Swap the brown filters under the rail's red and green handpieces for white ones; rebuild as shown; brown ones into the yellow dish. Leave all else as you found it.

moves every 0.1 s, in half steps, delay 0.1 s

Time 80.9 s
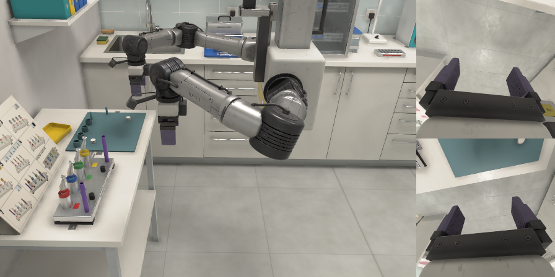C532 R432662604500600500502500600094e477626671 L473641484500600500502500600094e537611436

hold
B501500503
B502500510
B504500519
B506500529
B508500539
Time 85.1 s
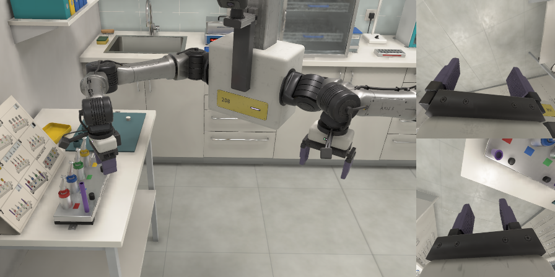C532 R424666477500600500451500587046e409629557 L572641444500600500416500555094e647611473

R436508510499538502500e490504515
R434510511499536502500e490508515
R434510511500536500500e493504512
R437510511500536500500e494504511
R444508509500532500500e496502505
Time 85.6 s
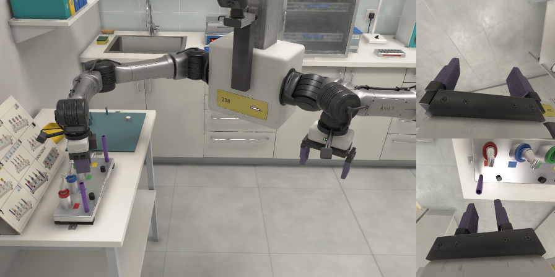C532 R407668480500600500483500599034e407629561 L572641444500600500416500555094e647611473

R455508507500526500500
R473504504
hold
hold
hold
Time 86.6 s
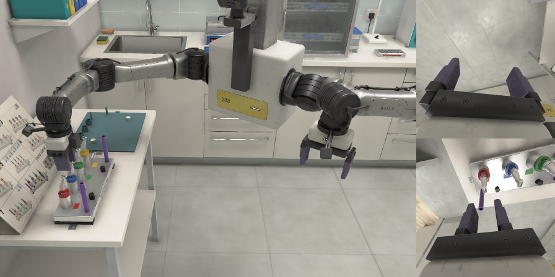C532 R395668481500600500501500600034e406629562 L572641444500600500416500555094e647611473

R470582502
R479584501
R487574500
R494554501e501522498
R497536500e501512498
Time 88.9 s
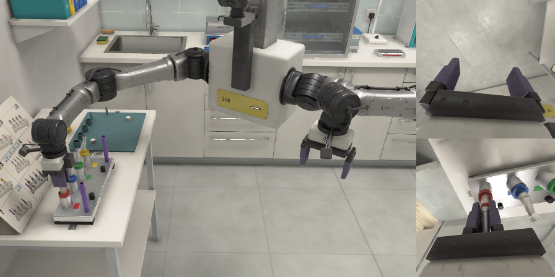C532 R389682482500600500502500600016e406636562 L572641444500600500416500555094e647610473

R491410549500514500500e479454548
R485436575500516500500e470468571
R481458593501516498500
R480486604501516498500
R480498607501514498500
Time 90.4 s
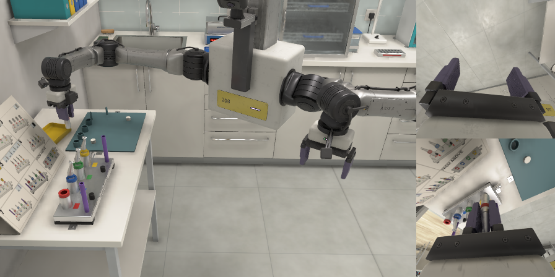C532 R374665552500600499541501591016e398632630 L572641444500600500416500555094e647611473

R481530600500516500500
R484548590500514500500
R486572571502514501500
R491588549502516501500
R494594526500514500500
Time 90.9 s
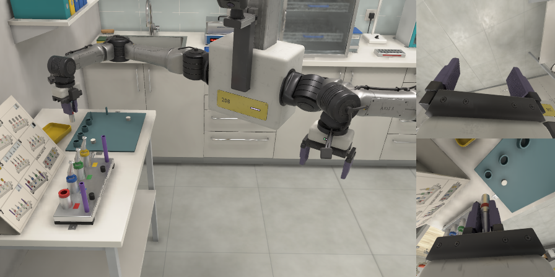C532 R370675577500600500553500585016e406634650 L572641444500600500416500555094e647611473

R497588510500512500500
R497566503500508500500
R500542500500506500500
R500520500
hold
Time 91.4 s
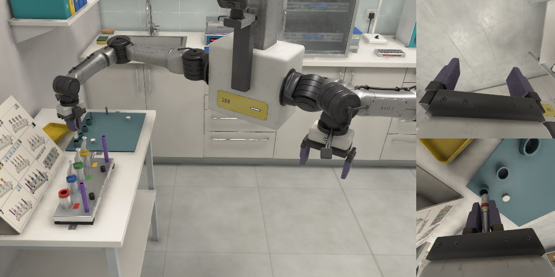C532 R369695580500600500561500579016e407636651 L572641444500600500416500555094e647611473

hold
hold
R497512497
R493526497
R494534498
R497532500
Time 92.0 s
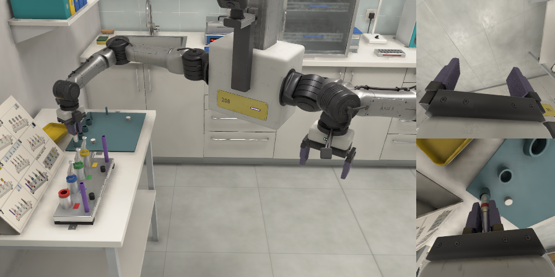C532 R368699580500600500561500579016e406636650 L572641444500600500416500555094e647611473

R502526501
R500518500
hold
hold
hold
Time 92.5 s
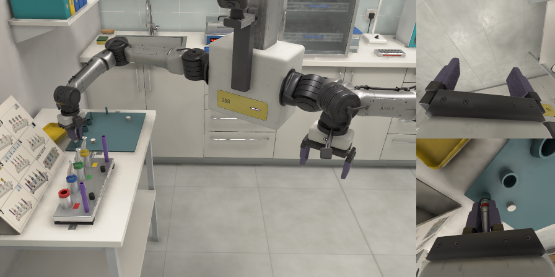C532 R368704580500600500561500579016e406637649 L572641444500600500416500555094e647611473

R500500500500500500519
hold
hold
hold
hold
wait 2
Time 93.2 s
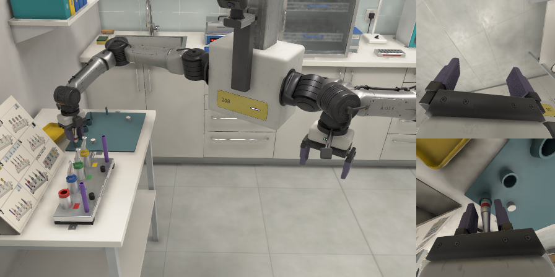C532 R368704580500600500561500579035e406637649 L572641444500600500416500555094e647611473

hold
R500478500500500500515
R500454500
R500426497
R502408488500502500500
R506402471500508500500
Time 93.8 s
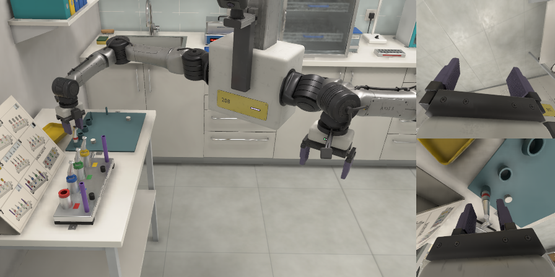C532 R368693579500600500561500579047e406636651 L572641444500600500416500555094e647611473

R509410451500512500500
R515430427500516500500e473488447 Le500500500
R519452410500516500500
R521470398500516500500
R522486394500516500500
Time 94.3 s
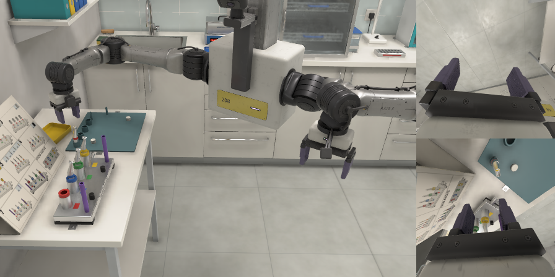C532 R371674563500600500570500571050e402634641 L572641444500600500416500555094e647611473

R521492391500516500500
R523494392500516500500
R522494394500516500500e484490402
R522494394500516500500e490490404
R522492394500516500500e495490401
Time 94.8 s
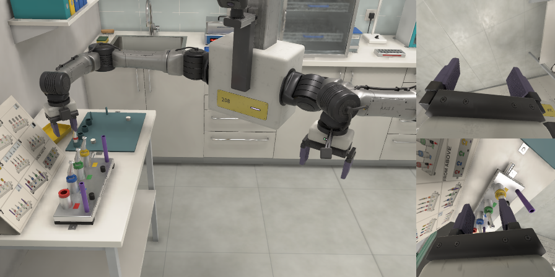C532 R377672535500600501580500560050e396632616 L572641444500600500416500555094e647611473

R523494392498514499500e501492400
R523494392497514500500
R522494394499516502500
R522496394499516502500
R522500394500516500500
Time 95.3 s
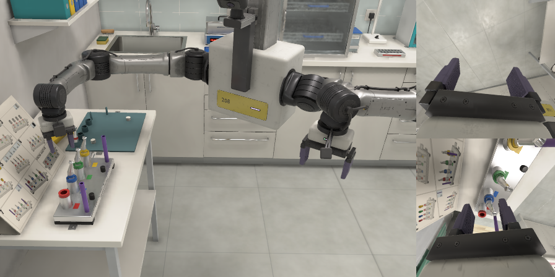C532 R383670507500600500588500548050e397630590 L572641444500600500416500555094e647611473

R521518398500516500500
R519540407499516502500
R515568430499516502500
R509588454500514500500e523538449
R503598477500514500500e515540476
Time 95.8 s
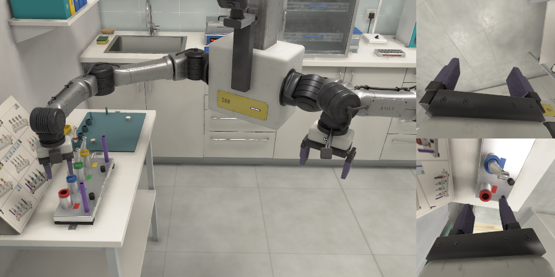C532 R388680484500600500594500534050e405633565 L572641444500600500416500555094e647611473

R500592490499512502500e509542486
R497570500499508502500e503534500
R499544502e502522501
R499522502e500512500
hold
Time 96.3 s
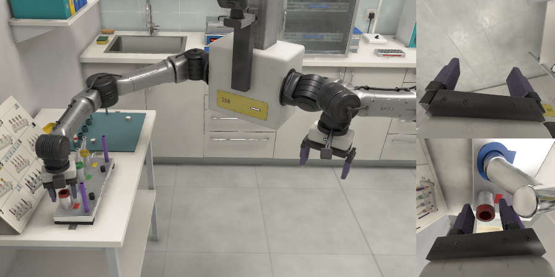C532 R388698482500600500596500528050e407643561 L572641444500600500416500555094e647611473

hold
R500500500500500500460
R500500500500502500460
R500500500500502500460
R500500500500500500500
hold
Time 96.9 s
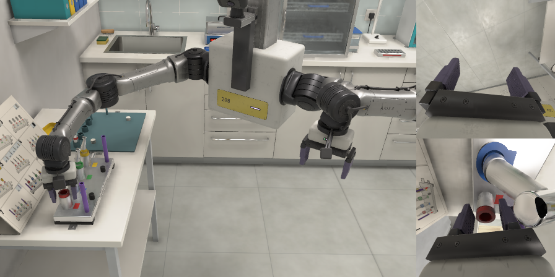C532 R388698481500600500596500527046e407643561 L572641444500600500416500555094e647611473

R500500500500500500460
hold
hold
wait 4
R500498500500454500500
R500498500500410500500
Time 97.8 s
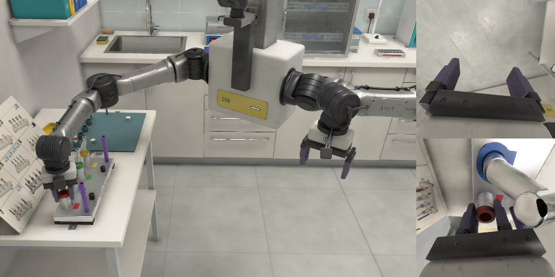C532 R388698482500600500596500529033e407643561 L572641444500600500416500555094e647611473

R500498500500390500500e499496502
R500498500500388500500
R500498500500388500500
R500498500500388500500
R500498500500390500500e500496497
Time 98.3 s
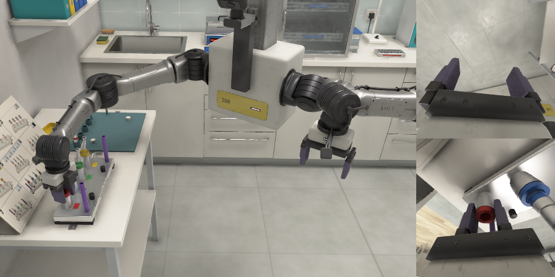C532 R389698482500600500528500596033e407643561 L572641444500600500416500555094e647611473

R500498500500390500500
R500498500500390500500
R500498500500388500500e500498497
R500498500500388500500
R500498500500390500500
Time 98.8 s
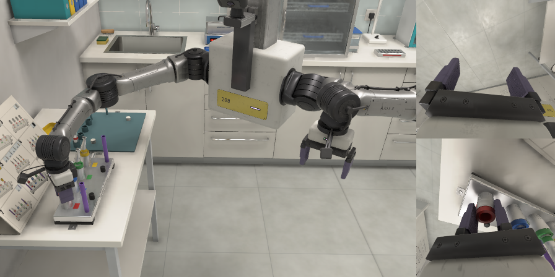C532 R389698482500600500434500575033e407643561 L572641444500600500416500555094e647611473

R500498500500390500500
R501498498500390500500e500494500
R501498498500388500500
R501498498500388500500
R501498498500388500500
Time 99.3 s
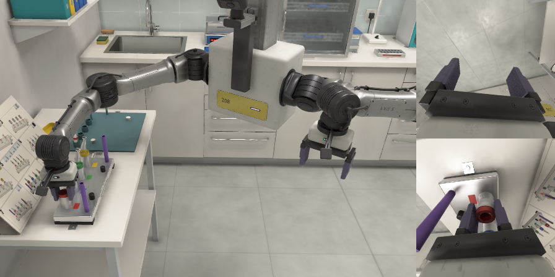C532 R388698482500600500401500485033e407642561 L572641444500600500416500555094e647611473

R501498498500390500500e501496498
R501498498500390500500
R501498498500390500500
R501498498500388500500e500498500
R501498498500390500500
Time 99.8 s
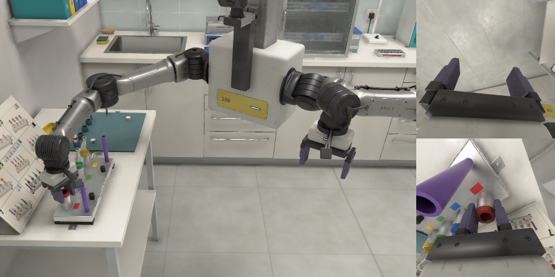C532 R388698482500600500459500409033e407643560 L572641444500600500416500555094e647610473

R501498498500388500500
R501498498500388500500e500496500
R501498498500390500500
R501498498500390500500
R500498500500390500500
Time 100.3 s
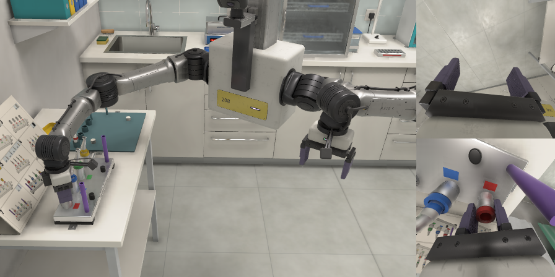C532 R388698482500600500555500416033e407642560 L572641444500600500416500555094e647611473

R500498500500396500510e499498502
R500498500500432500508
hold
hold
R500502500500508500500
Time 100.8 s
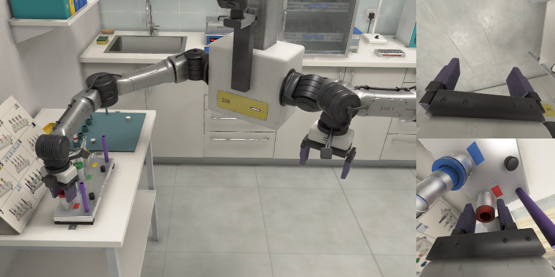C532 R389698481500600500592500462042e407642560 L572641444500600500416500555094e647611473

R500502500500544500500
R500500500500584500500e500498503
R500500500500606500500
R500500500500610500500
R500500500500610500500e500498503
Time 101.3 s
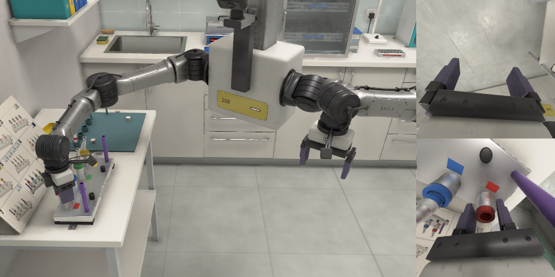C532 R388698481500600500554500416041e407642560 L572641444500600500416500555094e647611473

R500500500500610500500
R500500500500612500500
R500500500500612500500e501500498
R500500500500610500500
R500500500500610500500
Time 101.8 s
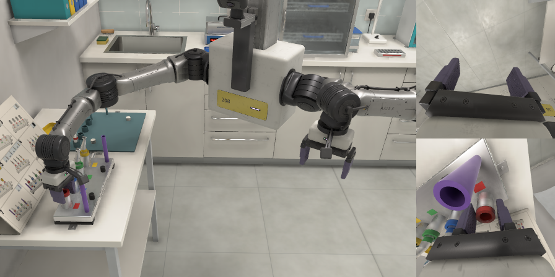C532 R388698482500600500459500409041e407643561 L572641444500600500416500555094e647611473

R502502501500610500500e498498499
R500500500500610500500
R500498500500610500500
R500500500500610500500
R500500500500610500500e500498500
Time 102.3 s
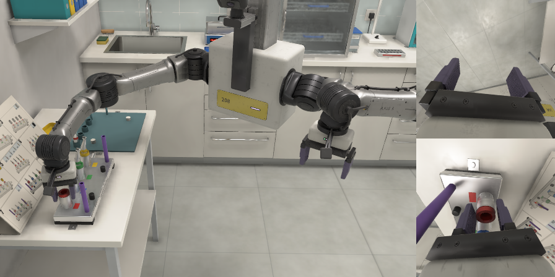C532 R389698481500600500401500485041e407642561 L572641444500600500416500555094e647611473

R500500500500610500500
R500498500500610500500
R500500500500610500500e500498503
R500502500500610500500
R500500500500610500500
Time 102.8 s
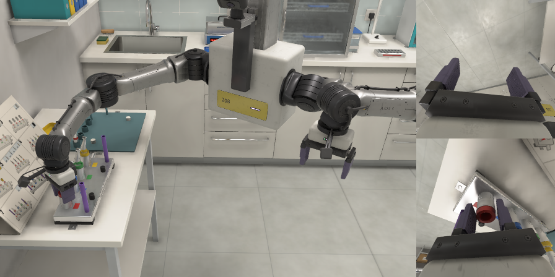C532 R389698481500600500434500575041e407642560 L572641444500600500416500555094e647611473

R500500500500610500500e500498503
R500500500500610500500
R500500500500610500500
R500500500500604500500
R500500500500566500500
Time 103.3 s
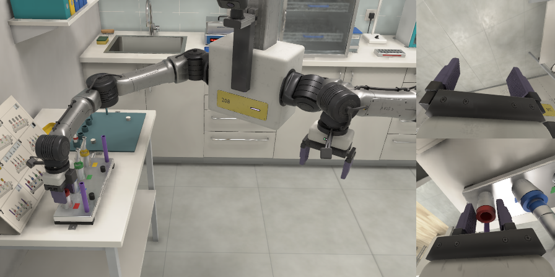C532 R389698481500600500527500596041e407643560 L572641444500600500416500555094e647611473

R500500500
R500500500499504502500
R500500500499500502460
hold
hold
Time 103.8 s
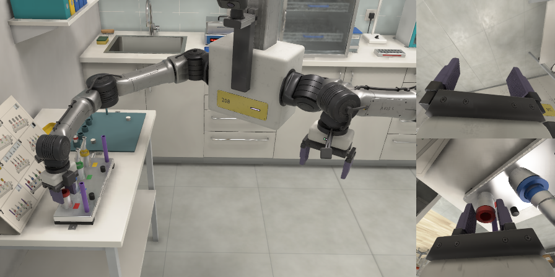C532 R389698482499600500546500589041e407643561 L572641444500600500416500555094e647611473

hold
hold
hold
hold
hold
R500500500500456500500e500494497
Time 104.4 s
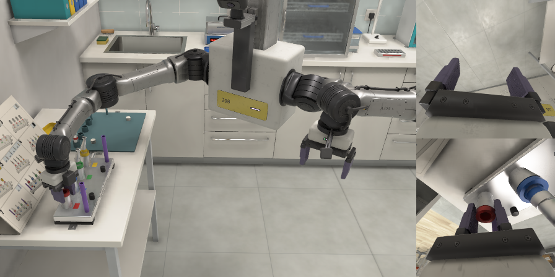C532 R389698482500600500545500589033e407643561 L572641444500600500416500555094e647611473

R500500500500412500500
R500500500500390500500
R500500500500390500500
R500500500500390500500e500498497
R500500500500390500500
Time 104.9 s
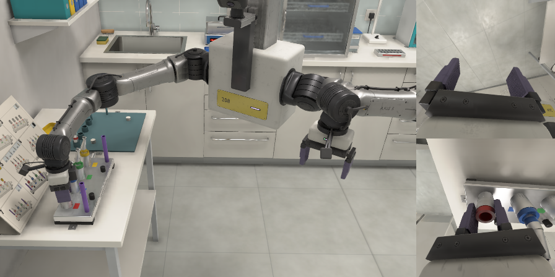C532 R389698482500600500467500595033e407643561 L572641444500600500416500555094e647611473

R500500500500390500500
R498500499500390500500e500496497
R498500499502390501500
R501500498502390501500
R501500498500390500500
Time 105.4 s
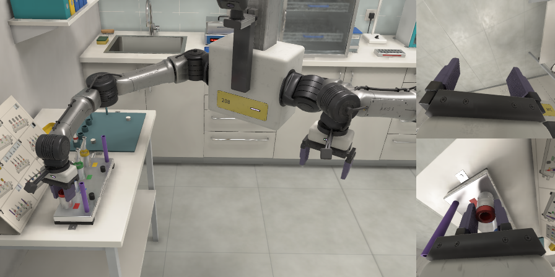C532 R389698482500600500403500524033e407642561 L572641444500600500416500555094e647611473

R501500498500390500500e501496498
R501500498500390500500
R501500498500388500500
R501500498500390500500
R501500498500390500500e500496503
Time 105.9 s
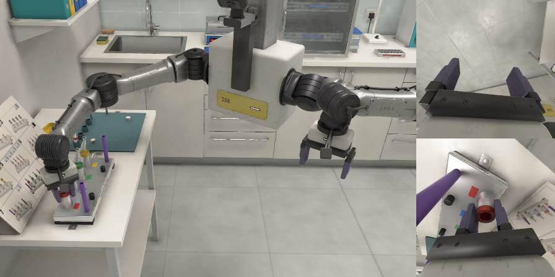C532 R388698482500600500427500431033e407642561 L572641444500600500416500555094e647611473

R501500498500388500500
R501500498500388500500
R501500498500390500500
R501500498500390500500e501498498
R503500500500390500500
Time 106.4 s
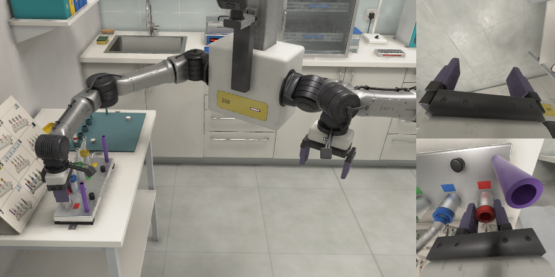C532 R388697482500600500518500402033e407643560 L572641444500600500416500555094e647611473

R503500500500390500500
R503500500500390500500e499496504
R502500501500398500510
R502500501500434500508
R502500501500474500500
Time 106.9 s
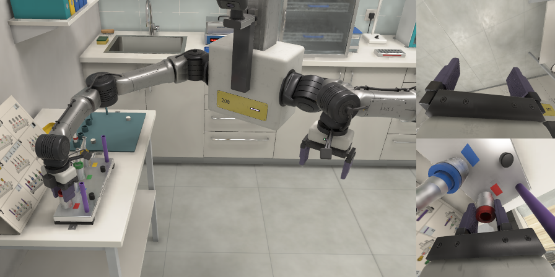C532 R388697481500600500590500457034e407642560 L572641444500600500416500555094e647611473

R500500500
R498500499500508500500
R498500499500544500500
R500500500500584500500
R500500500500606500500e502496501
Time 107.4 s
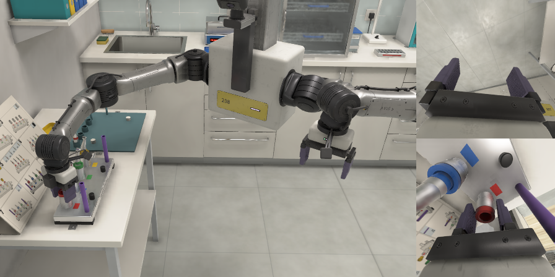C532 R389697481500600500582500443041e407642560 L572641444500600500416500555094e647611473

R500500500500610500500
R500500500500610500500
R502502501500610500500e499502502
R499498502500612500500
R500498500500612500500
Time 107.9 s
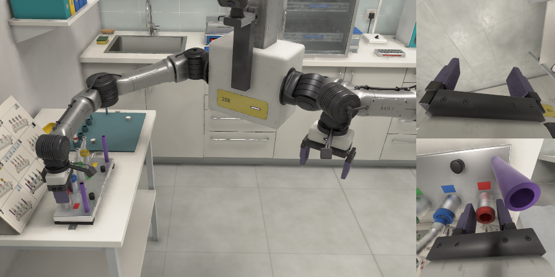C532 R389697482500600500498500400041e407642561 L572641444500600500416500555094e647611473

R500500500500610500500e499498502
R500502500500610500500
R500500500500610500500
R500498500500610500500e501498498
R500500500500610500500
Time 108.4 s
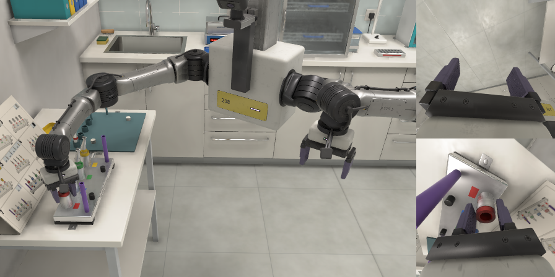C532 R389697482500600500414500448041e407642561 L572641444500600500416500555094e647611473

R500500500500610500500
R500502500500610500500e500500500
R500500500500610500500
R500500500500610500500
R500500500500610500500e500498500
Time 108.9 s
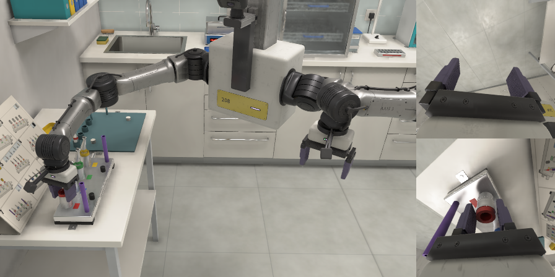C532 R388697482500600500410500544041e407642561 L572641444500600500416500555094e647611473

R500500500500610500500
R500498500500610500500
R500500500500610500500e500498500
R500500500500610500500
R500500500500610500500
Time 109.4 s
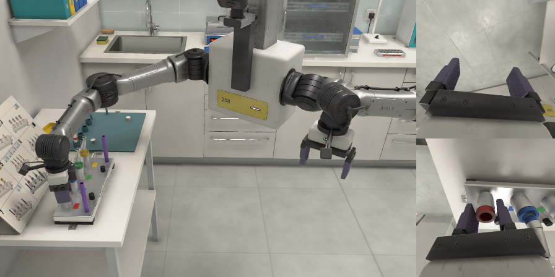C532 R389697482500600500488500599041e407642560 L572641444500600500416500555094e647611473

R500500500500602500500
R500500500500566500500
R500500500499526502500
hold
R500500500500500500460
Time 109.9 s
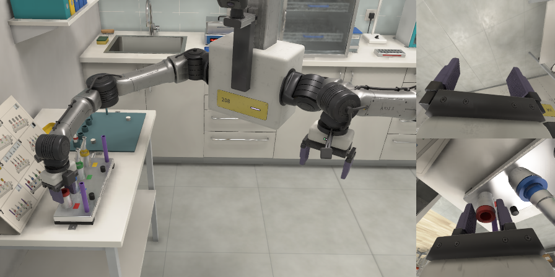C532 R389697481500600500546500589041e407643561 L572641444500600500416500555094e647611473

R500500500
hold
hold
hold
hold
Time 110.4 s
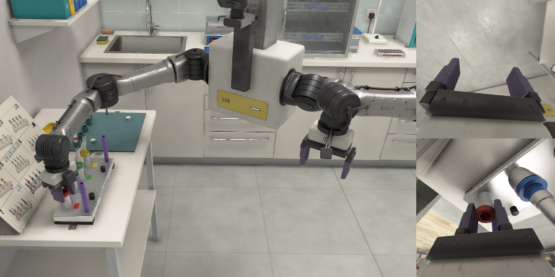C532 R389697482500600500546500589034e407643561 L572641444500600500416500555094e647611473

hold
hold
R500500500500456500500e500494500
R500500500500410500500
R500500500500390500500
R500500500500390500500e499498502
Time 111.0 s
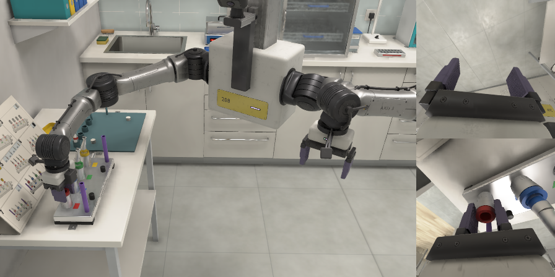C532 R389697482500600500516500599033e407642561 L572641444500600500416500555094e647611473

R500500500500390500500
R500500500500390500500
R500500500500390500500e500498500
R500500500500390500500
R501500498500390500500
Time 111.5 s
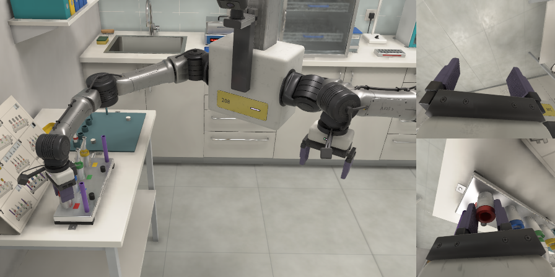C532 R389697482500600500426500567033e407642561 L572641444500600500416500555094e647611473

R501500498500390500500
R501500498500390500500e500496500
R501500498500390500500
R501500498500388500500
R501500498500388500500e501498498
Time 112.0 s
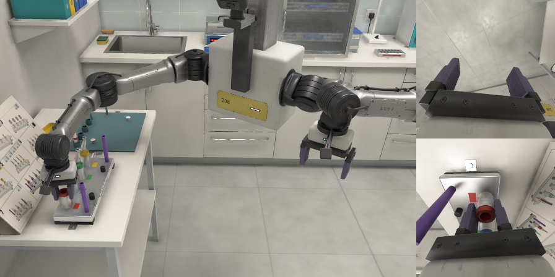C532 R388697482500600500403500475033e407642561 L572642444500600500416500555094e647611473

R501500498500390500500
R501500498500390500500
R501500498500390500500
R501500498500390500500e501498498
R501500498500390500500
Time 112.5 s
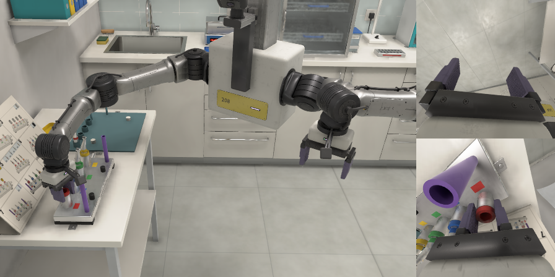C532 R388697482500600500469500405033e407642561 L572641444500600500416500555094e647611473

R501500498500388500500
R501500498500390500500e500496500
R501500498500390500500
R501500498500390500500
R500500500500396500510
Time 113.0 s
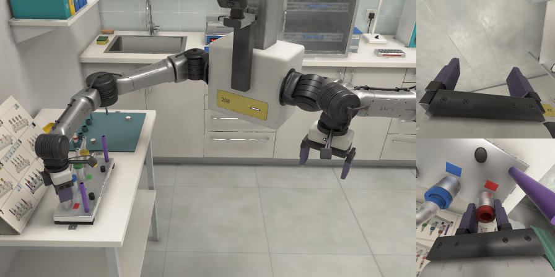C532 R388697482500600500563500422033e407642560 L572642444500600500416500555094e647611473

R500500500500434500508
R500500500500474500500
hold
hold
hold
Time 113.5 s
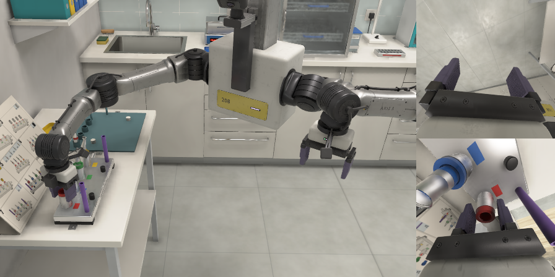C532 R388697481500600500592500462041e407642560 L572641444500600500416500555094e647611473

R500500500500508500500
R500500500500544500500e500496500
R500500500500584500500
R500500500500606500500
R502502501500610500500e499496502
